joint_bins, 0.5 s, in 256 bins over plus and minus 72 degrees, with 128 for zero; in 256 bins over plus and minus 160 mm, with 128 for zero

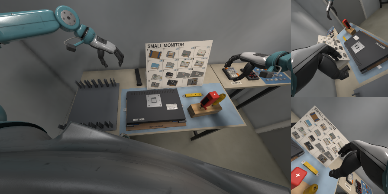R joints 80 62 -81 98 74 -43 14, 561 -286 310, 16 7 -98, 89 42 18, 66, tips 15 6 125, 21 87 125, 4 88 126. L joints 104 68 -108 100 118 -53 -44, 458 294 309, 0 0 -100, -43 90 0, 54, tips 15 -13 125, 21 -82 126, 4 -82 125. Torso joints 428. Base. Head 16 58. Camera 98 20 663, 51 14 -85, 27 -96 0

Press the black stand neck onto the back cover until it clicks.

128 129 128 131 126 127 131 177 128 128 128 128 128 128 128 128 128 128 130 128 129 128 128 127 144 128 128 128 128 128 128 128 128 128 128 176 107 110 128 128
